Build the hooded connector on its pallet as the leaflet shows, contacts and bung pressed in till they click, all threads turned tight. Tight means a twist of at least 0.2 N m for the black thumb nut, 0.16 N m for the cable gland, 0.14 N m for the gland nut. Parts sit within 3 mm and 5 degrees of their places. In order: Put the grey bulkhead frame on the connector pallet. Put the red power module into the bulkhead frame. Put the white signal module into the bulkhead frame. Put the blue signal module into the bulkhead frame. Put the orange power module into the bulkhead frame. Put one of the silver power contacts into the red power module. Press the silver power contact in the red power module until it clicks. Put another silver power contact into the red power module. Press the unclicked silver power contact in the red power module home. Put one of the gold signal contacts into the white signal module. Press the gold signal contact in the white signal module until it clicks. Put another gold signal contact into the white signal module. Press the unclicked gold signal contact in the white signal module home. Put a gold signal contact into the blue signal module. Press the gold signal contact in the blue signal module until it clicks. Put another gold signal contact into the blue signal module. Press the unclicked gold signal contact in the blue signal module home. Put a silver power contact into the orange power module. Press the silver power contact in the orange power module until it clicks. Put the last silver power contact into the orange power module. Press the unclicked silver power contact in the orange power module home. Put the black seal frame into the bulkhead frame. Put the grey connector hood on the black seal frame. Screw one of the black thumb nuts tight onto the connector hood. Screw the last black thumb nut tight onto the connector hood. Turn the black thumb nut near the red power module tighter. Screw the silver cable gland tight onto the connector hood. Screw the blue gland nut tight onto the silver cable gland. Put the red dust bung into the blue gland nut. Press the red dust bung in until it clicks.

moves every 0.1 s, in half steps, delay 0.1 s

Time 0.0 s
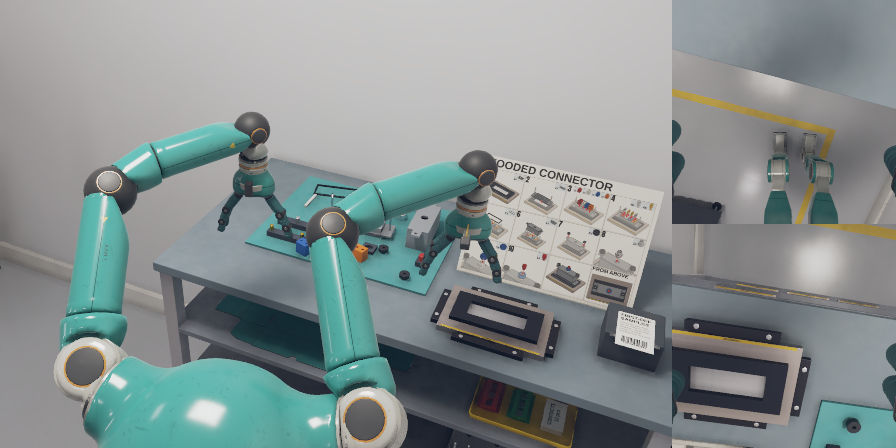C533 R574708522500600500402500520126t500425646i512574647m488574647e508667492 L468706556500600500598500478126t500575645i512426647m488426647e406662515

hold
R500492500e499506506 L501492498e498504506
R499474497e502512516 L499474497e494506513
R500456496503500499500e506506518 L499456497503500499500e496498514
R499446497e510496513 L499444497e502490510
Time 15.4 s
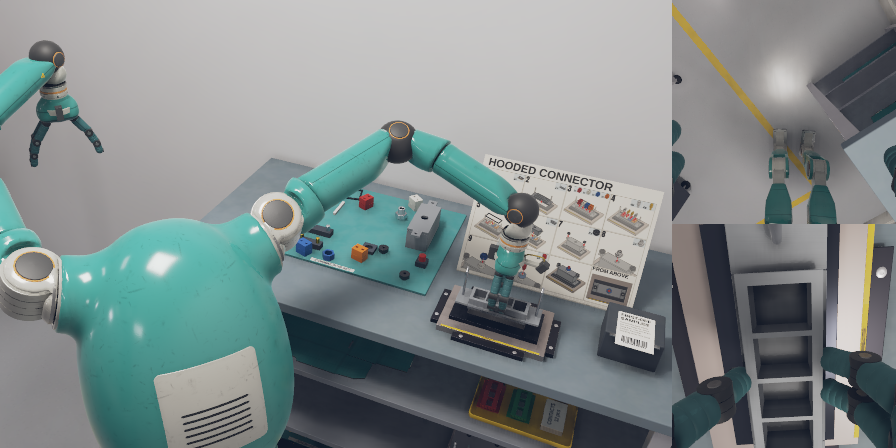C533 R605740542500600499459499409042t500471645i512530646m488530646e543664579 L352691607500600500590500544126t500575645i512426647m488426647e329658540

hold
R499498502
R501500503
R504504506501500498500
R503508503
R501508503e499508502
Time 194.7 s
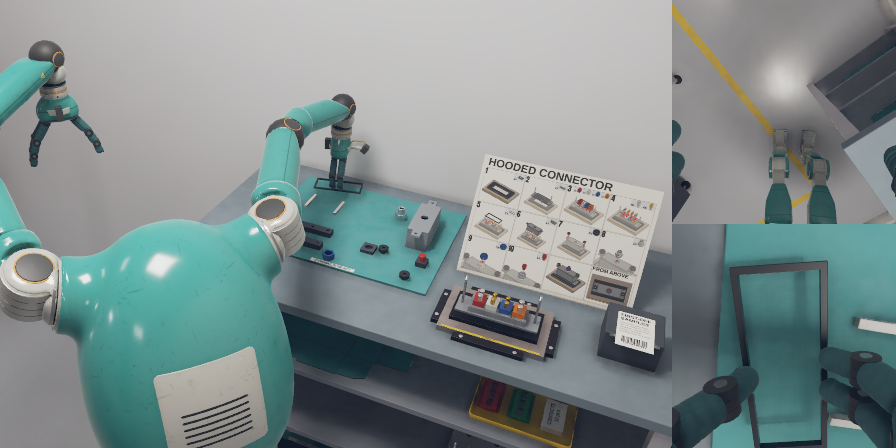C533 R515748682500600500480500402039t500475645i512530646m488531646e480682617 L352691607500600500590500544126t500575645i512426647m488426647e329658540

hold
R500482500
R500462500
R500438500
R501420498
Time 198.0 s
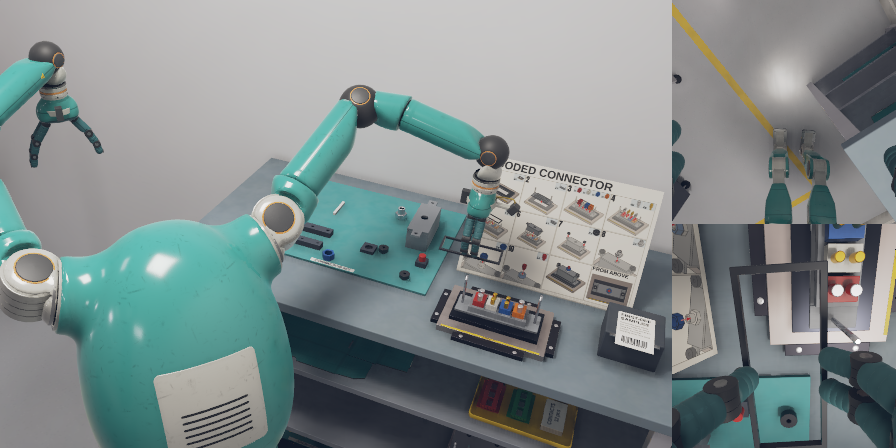C533 R592720564499600500462499407039t500475645i512530646m488531646e522649590 L352691607500600500590500544126t500575645i512426647m488426647e329659540

R560506410500504500500e574552464
R555516417501504498500
R538546442
R519570471500502500500
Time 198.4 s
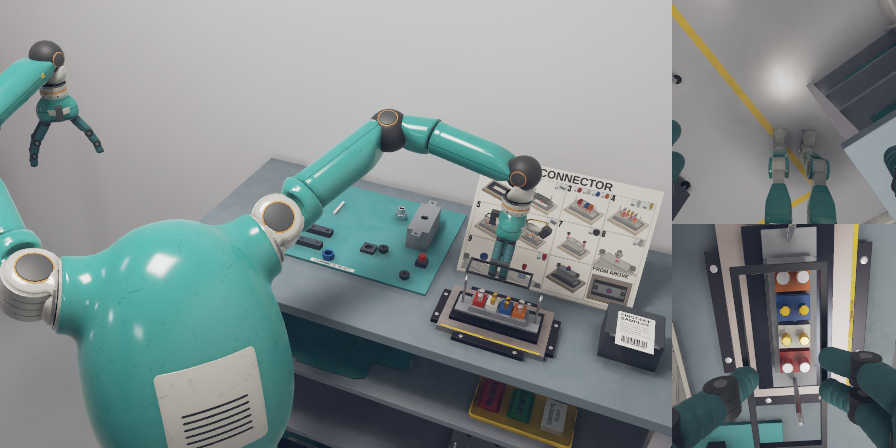C533 R604723545499600500459499409039t500475645i512530646m488531646e538659581 L352691607500600500590500544126t500575645i512426647m488426647e329658540

R507572490
R501562498
R499546502
R499530502
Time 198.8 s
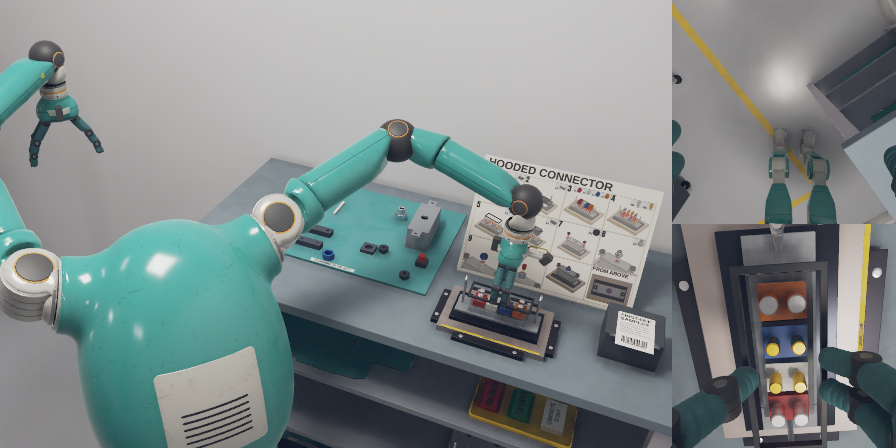C533 R606737543498600500459499409039t500475645i512530646m488531646e543663578 L352691607500600500590500544126t500575645i512426647m488426647e329658540

R500514500
R500506500
hold
hold
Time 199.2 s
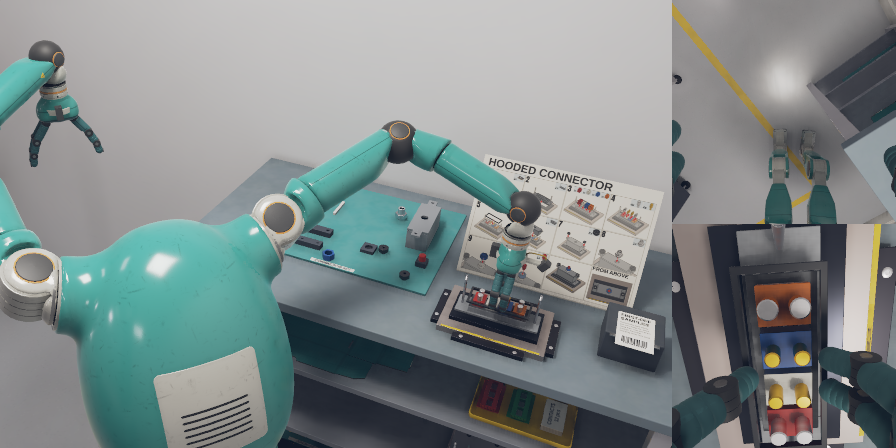C533 R606740543499600500459499409039t500475645i512530646m488531646e543664578 L352691607500600500590500544126t500575645i512426647m488426647e329658540

hold
R500504500501500498500
R501508498502500496500
R501510498
R501508498
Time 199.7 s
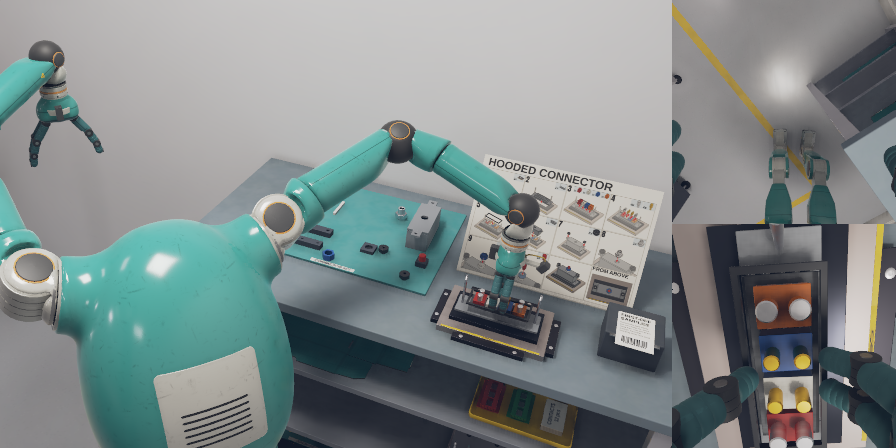C533 R606741543500600500459500409039t500475645i512530646m488531646e543664578 L352691607500600500590500544126t500575645i512426647m488426647e329658540

R500508500
R500506500
R500506500
R500508500
R500500500
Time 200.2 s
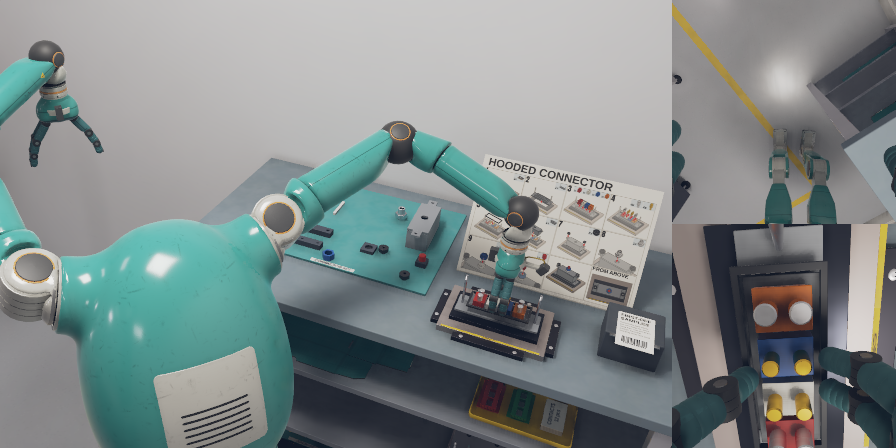C533 R606742543501600500459500409039t500475645i512530646m488531646e544664577 L352691607500600500590500544126t500575645i512426647m488426647e329658540

hold
hold
hold
hold
hold
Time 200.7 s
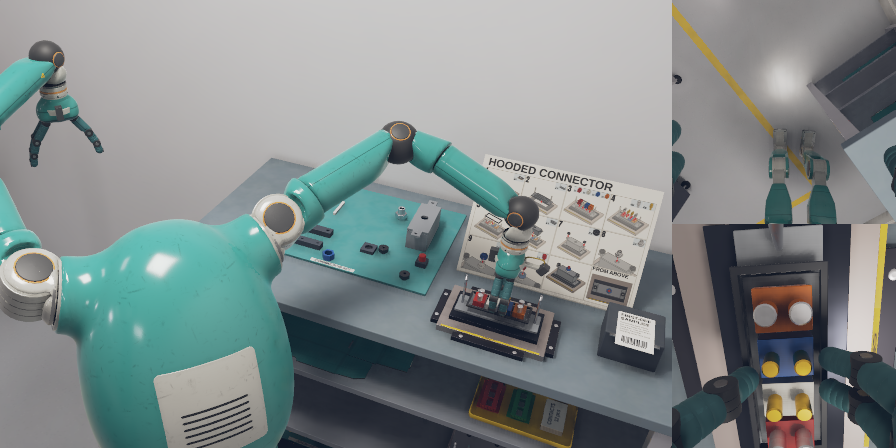C533 R606742543500600500459500409039t500475645i512530646m488531646e544664577 L352691607500600500590500544126t500575645i512426647m488426647e329658540

hold
R500498500
R500496500
hold
R501498498
R501502498
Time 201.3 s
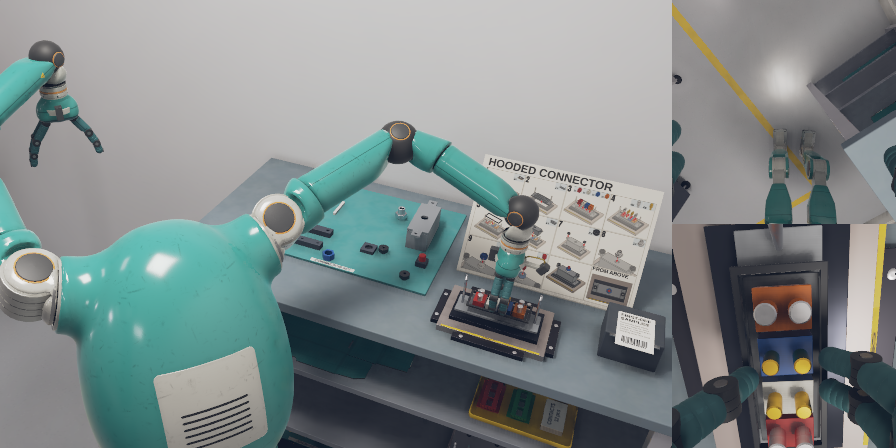C533 R606742543500600500459500409039t500475645i512530646m488531646e543664578 L352691607500600500590500544126t500575645i512426647m488426647e329658540

R500508500
R500512500
R498510499
R500508500
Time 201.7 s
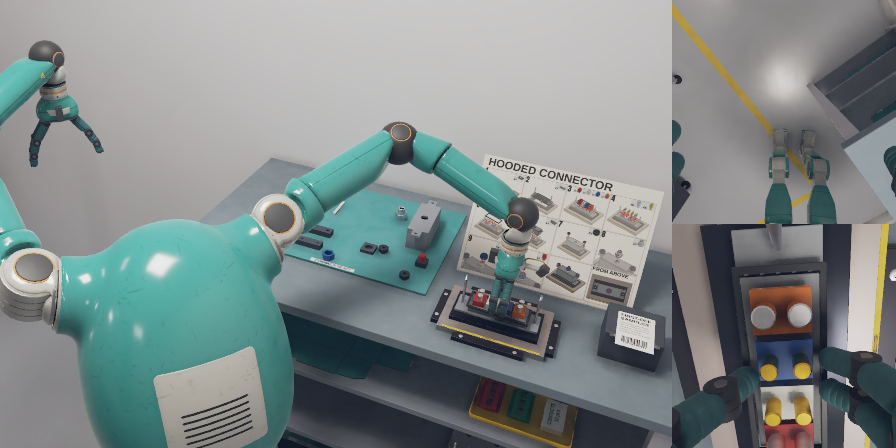C533 R606743543500600500459500409038t500475645i512529646m488531647e544664577 L352691607500600500590500544126t500575645i512426647m488426647e329658540

Rt500510497
hold
R500500500
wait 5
Rt500507498i500497500m500493499
Rt500498499i500503500m500499499
Rt500488501i500510501m500505500
Rt500484501i500513501m500508500
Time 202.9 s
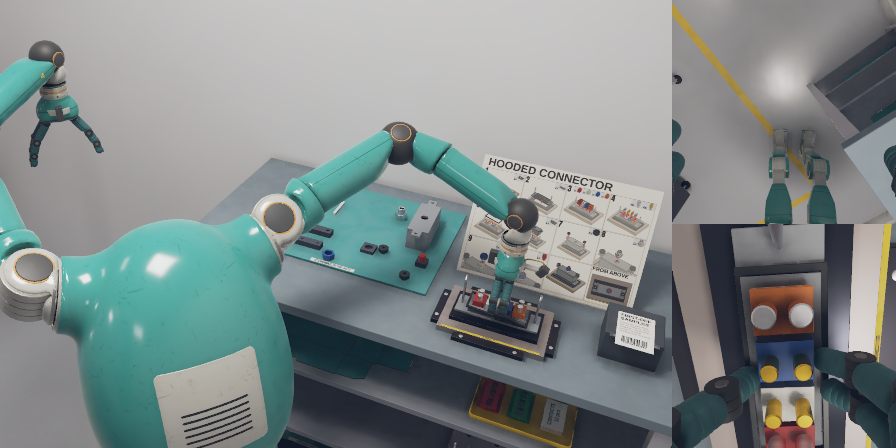C533 R606744543500600500459500409037t500475645i512527646m488531646e544664577 L352691607500600500590500544126t500575645i512426647m488426647e329658540

hold
Ri500505500
hold
hold
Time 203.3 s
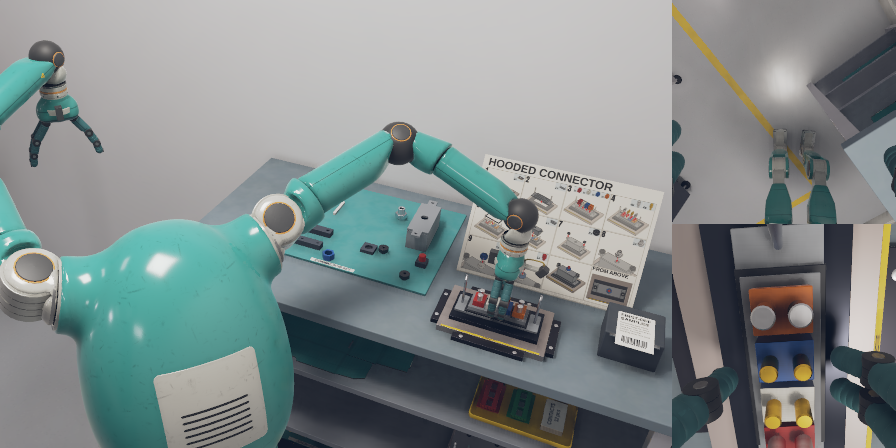C533 R606744543500600500459500409062t500460646i512539647m488539647e544664577 L352691607500600500590500544126t500575645i512426647m488426647e329658540

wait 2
R489486504502504501500t500493500i500507500m500507500
R476468509502508501500
R461446516500514500500i500506500m500506500
R446428520498520499500
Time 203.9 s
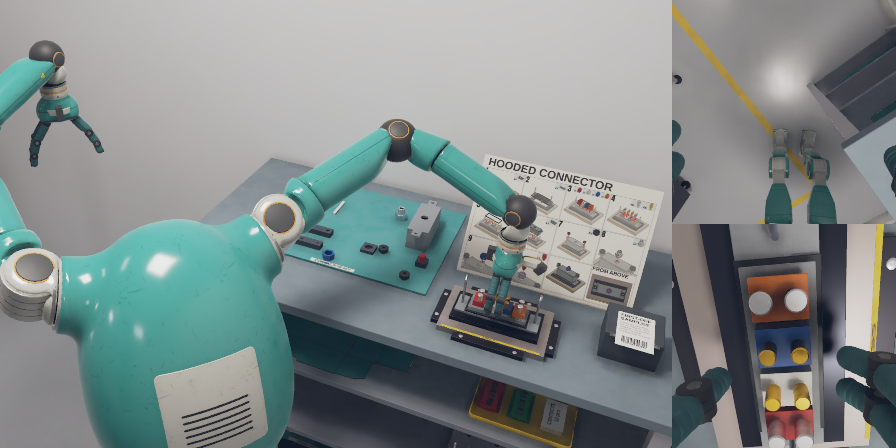C533 R604741544500600501456501410072t500455646i512543647m488544647e542662579 L352691607500600500590500544126t500575645i512426647m488426647e329658540

R432416527500526500500
R423412532499528502500
R416416534499530502500
R410424538499534502500
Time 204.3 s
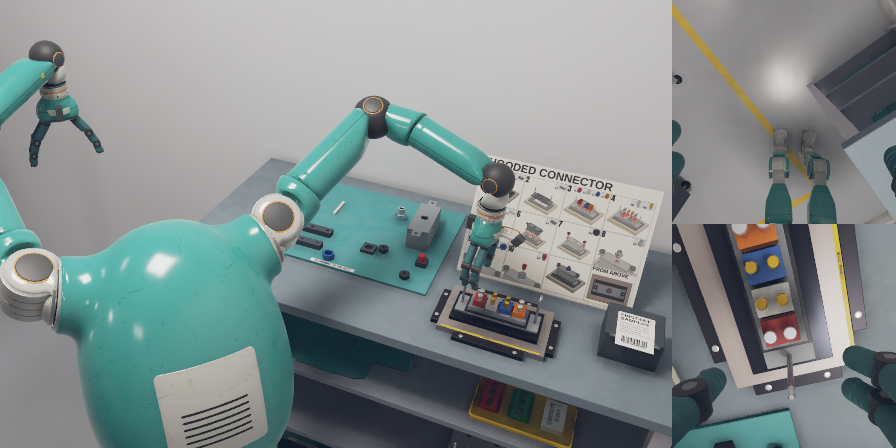C533 R590724550501600501441501419076t500453646i512546647m488546647e528652588 L352691607500600500590500544126t500575645i512426647m488426647e329658540

R401446543501536503500
R396464549501540503500
R411482571499548502500
R436494594499554502500
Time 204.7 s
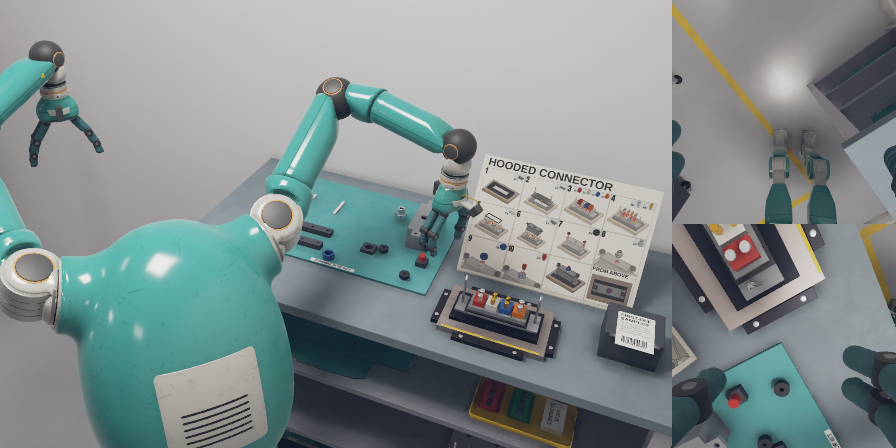C533 R567711560501600501419502441076t500453646i512546647m488546647e501649601 L352691607500600500590500544126t500575645i512426647m488426647e329658540

R472502612499556502500
R505504620499554502500
R522514621501552503500
R527528620501552503500
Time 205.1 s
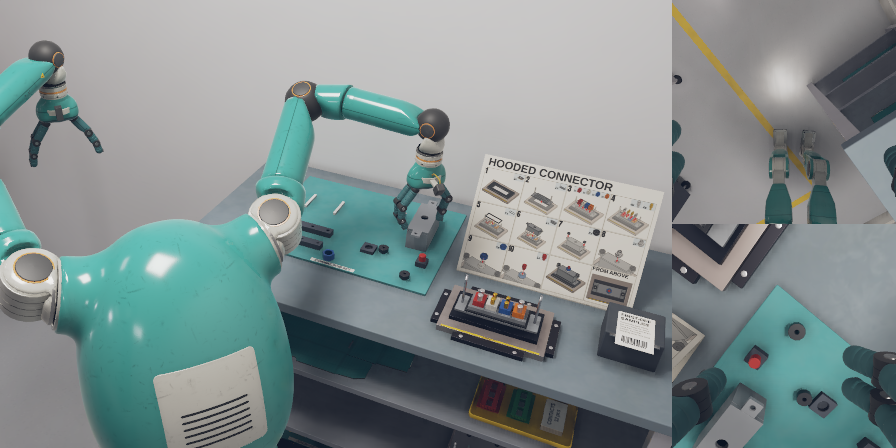C533 R562711581501600500404501473076t500453646i512546647m488546647e492655607 L352691607500600500590500544126t500575645i512426647m488426647e329658540

R527538614502548501500
R526546611503546499500
R523550603503544499500
R523550593500540500500
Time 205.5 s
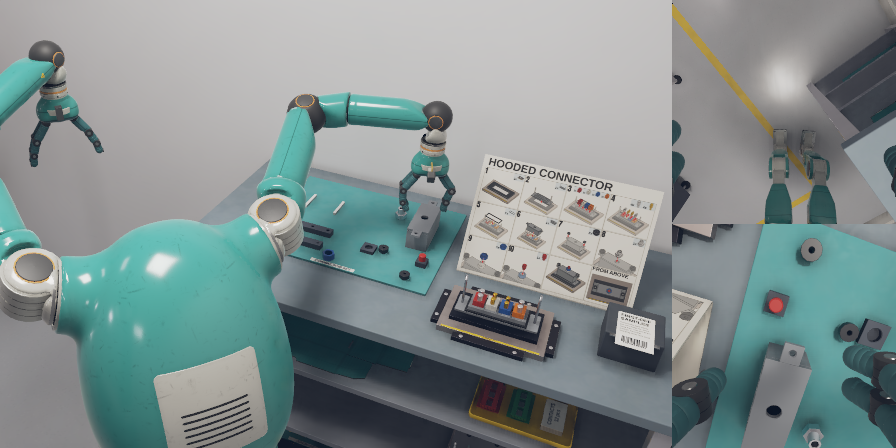C533 R568721609500600500401500513076t500453646i512546647m488546647e494667612 L352691607500600500590500544126t500575645i512426647m488426647e329658540

R520542576501532498500
R516534559503524499500
R512526542503518499500
R508518527503512499500
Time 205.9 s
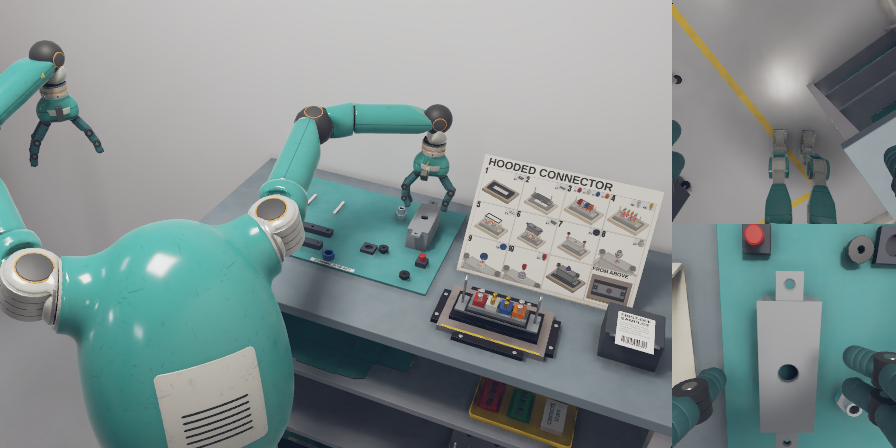C533 R571729624499600500406500535076t500453646i512546647m488546647e499673613 L352691607500600500590500544126t500575645i512426647m488426647e329658540

R503508514
hold
hold
R502500501500500500500
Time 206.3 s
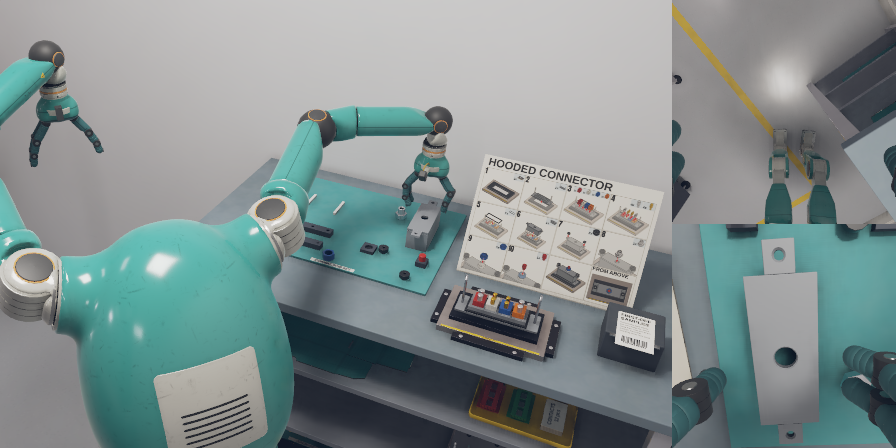C533 R572731627500600500408500538076t500453646i512546647m488546647e499674613 L352691607500600500590500544126t500575645i512426647m488426647e329658540

hold
hold
R499516502
R498534504
